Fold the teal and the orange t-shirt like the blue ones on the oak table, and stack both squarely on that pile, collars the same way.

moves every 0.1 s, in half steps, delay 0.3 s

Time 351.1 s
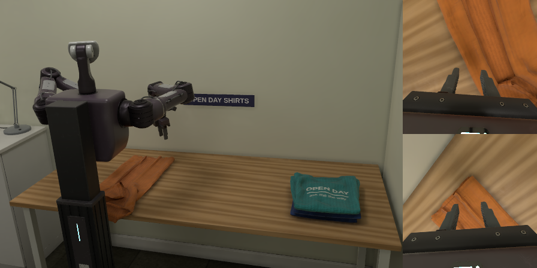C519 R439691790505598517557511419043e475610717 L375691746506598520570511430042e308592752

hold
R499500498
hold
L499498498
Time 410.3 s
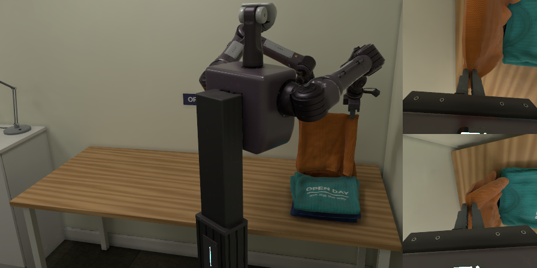C519 R668644699513590542474544414007e639560599 L618646714513590542474544414005e545547698

R491512464498500499500 L490512466498500501500
R491514464498500501500 L490512466
R488514466498500501500 L490514466498500499500
R488514466 L490514466498500499500
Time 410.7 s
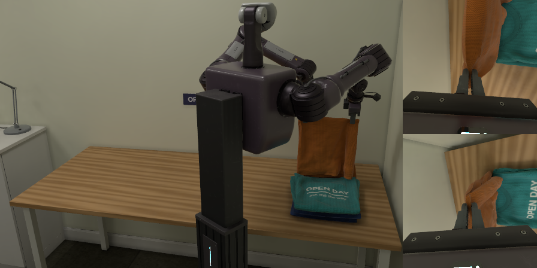C519 R666647692512591540474542413007e643559593 L616649707512591540474542413005e547548698

R490514466498500499500 L488514468
R490516466 L488514468
R488514468e516518479 L490514468
R488514468 L490514468498500501500
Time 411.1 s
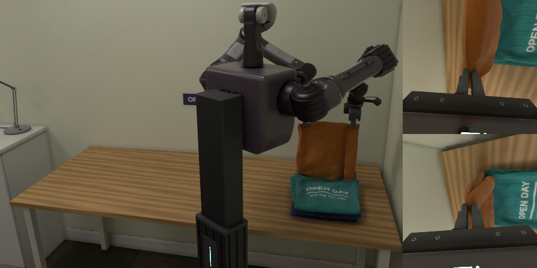C519 R664651685512591539474541413007e645559588 L615652700512591539474541413005e549549698

R490514466498500501500 L490514466
R491512471 L489512470
R490510475 L490510475
R491508479 L491508479
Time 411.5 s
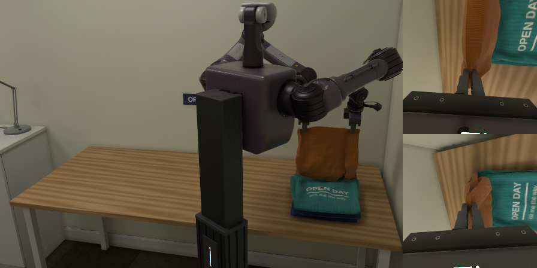C519 R662655677511592538473539412007e649561581 L613656692511592538473539412005e552551696

R494506484 L493506486
L496502493
R497500497
hold
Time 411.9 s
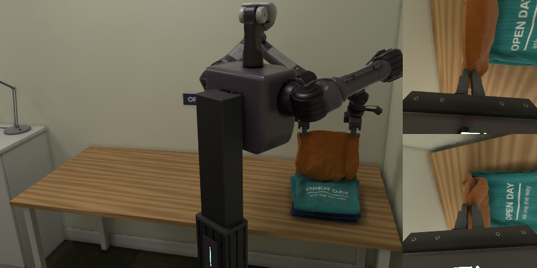C519 R661657673511592537473539412007e650561578 L611658688511592538473539412005e554552695

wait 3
R498498499 L496498499
R498498501 L496498501
hold
hold
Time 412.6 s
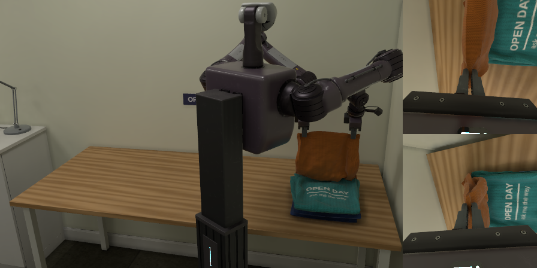C519 R661657672511592537473539412007e650561578 L611659687511592538473539412005e554552695

hold
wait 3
R496500493 L496502493
R495504486 L495506486
R493510480 L493512480498500499500
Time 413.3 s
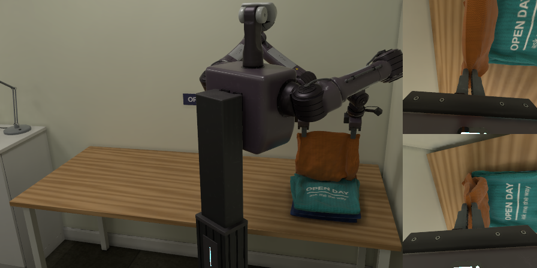C519 R661657673511592537473539412007e650561578 L611659687511592538473539412005e554552695

R493514473 L490514475
R489516470498500499500 L489516470
R488518468 L490518466
R488520466498500501500 L490520466498500499500
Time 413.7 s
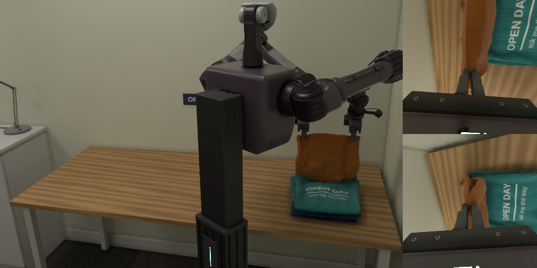C519 R660659669511592537473539412007e651562576 L610661684511592537473539412005e555553695

R490520466 L490520468
R490520468 L488520468
R487522470e511528476 L488522468
R487522470e514538473 L489522470e522514481
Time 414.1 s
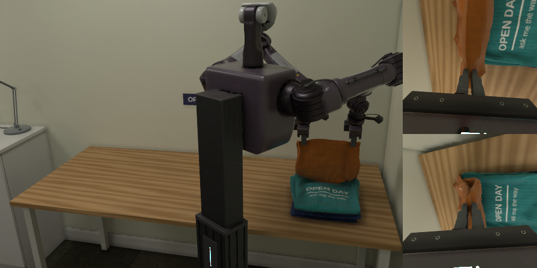C519 R658664662511593536473538411007e652563572 L609665677511593536473538411005e559555693

R492522469e511538474 L489522470
R492522469 L489522470
R489522470 L489524470
R487524472 L489524472
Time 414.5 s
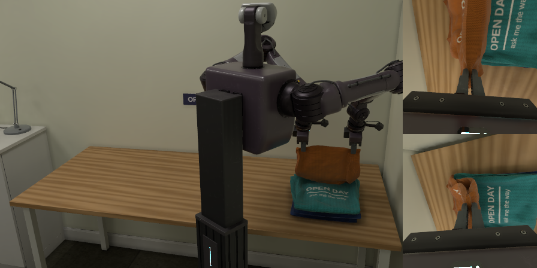C519 R656669656511593536473537411007e655568565 L607670671511592536473538411005e563559690

R489524472 L488522474
R488526474e503524480 L488524474
R490526475e503534472 L490526475
R490526475502500499500e502530476 L490526475502500501500
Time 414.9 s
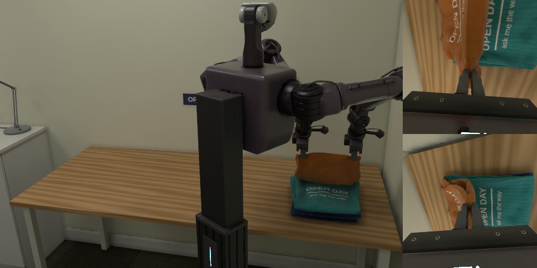C519 R655674649511593536473537411007e656572560 L605676664511592536473538411005e568562686

R492526475e501520482 L490526475
R490526475e500514485 L490526475502500499500
R490528477502500499500e500514485 L490526477
R490528477 L490528477
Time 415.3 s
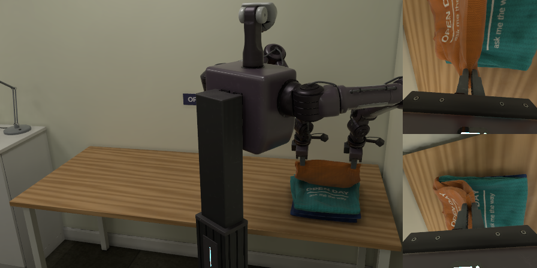C519 R653681643511592537473539412007e656578554 L603682658511592537473539412005e572567682

R490526475e499524479 L490526475501500498500
R490526475502500501500e498532470 L490526475502500499500
R490528475 L490526475
R492528475502500499500 L492528475
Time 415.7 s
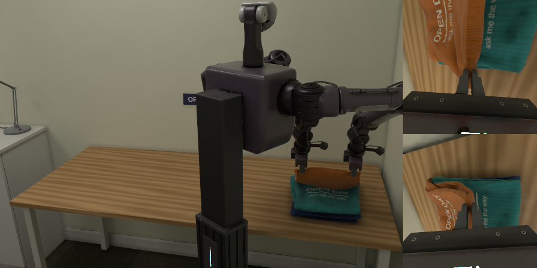C519 R652687638512592538473540412007e656581550 L602688653511592538473540412005e576573677

R492528477 L492528477e510538484
R489528478e496522484 L491528479502500499500e505548491
R491528479e494528478 L489528478e506546487
R494528478502500499500 L489526478e506530479
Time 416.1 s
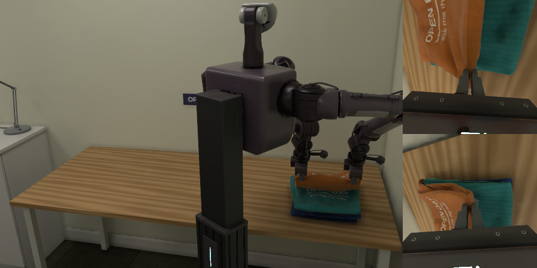C519 R650694632512591539473541413007e656587544 L601695647512591539473541413005e579579671

R493524481 L493522480e505520481
R494516484 L494518484e501526490
R494510490 L494512490e499522498
R495506497 L494506498e499512498
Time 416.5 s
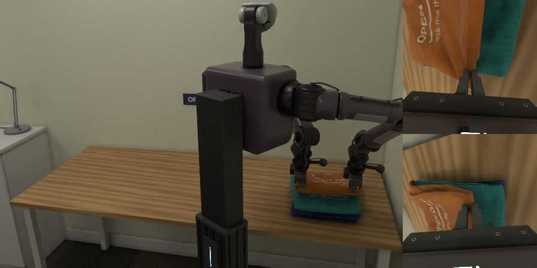C519 R649700628512591540474542413007e654592540 L599701643512591540474542413005e581588668

L496500501501500498500e498508499
Le499502502
hold
hold
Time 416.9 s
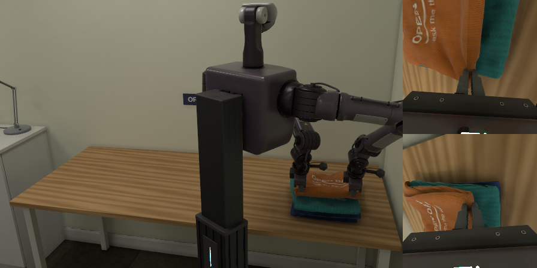C519 R649703626512591540474542413007e654593539 L598704641512591540474542413005e581592666

hold
hold
L498500501
R498498501
hold
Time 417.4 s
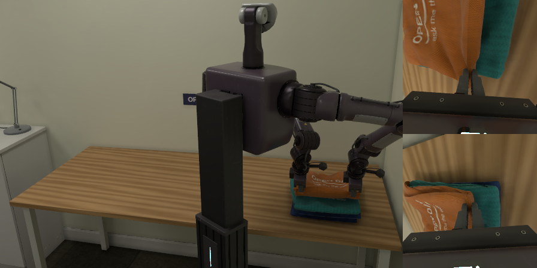C519 R649703626512591540474542413007e654593539 L598703641513591540474542413005e581592667

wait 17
R497502497 L496502499
R495506495500498500500 L495504495500498500500
R496508491 L494508490e499516498
R497510489 L495510486e497524497
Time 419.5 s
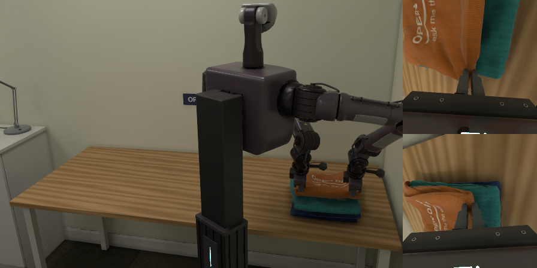C519 R649703626512591540474542413007e654593539 L599704641513591540474542413005e581592667

R495514488 L493512486e497524495
R493516486500498500500e496514491 L494514484500498500500e496528493
R494514484498498499500e494516484 L493514481
R494512482e495512488 L493512480498500499500
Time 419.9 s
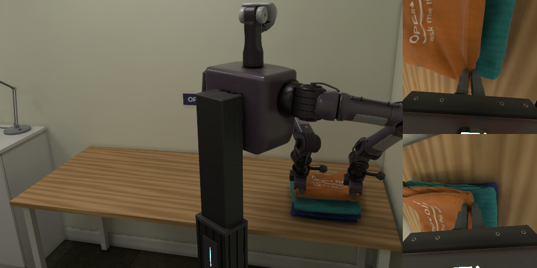C519 R648705624512591540474542413007e654594538 L598706639512591541474542413005e581595666

R493510480496500501500e497506495 L493510480496500501500
R491510479 L493510481494500500500e493522504
R494510484496500501500 L494512484494500500500e491524510
R495512488496500501500 L495512488e492522506
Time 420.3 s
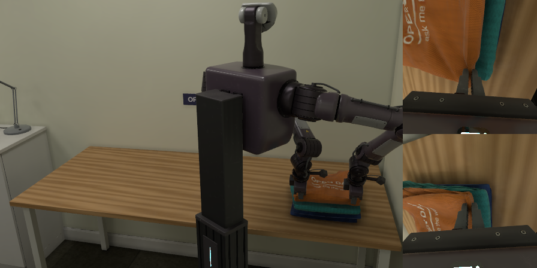C519 R647709620511591539475541412007e652597536 L597709635511591540475542413005e580600663

R496510493 L496510493498500501500
R495508495498500499500 L495508495
L495504497498500499500
hold
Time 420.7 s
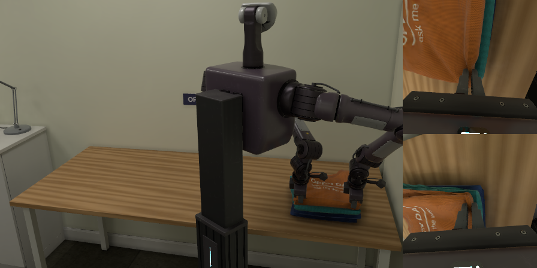C519 R647712617511592537474538411007e652597535 L596712632511592537474539411005e579605664

hold
L498500499
L498500499
hold
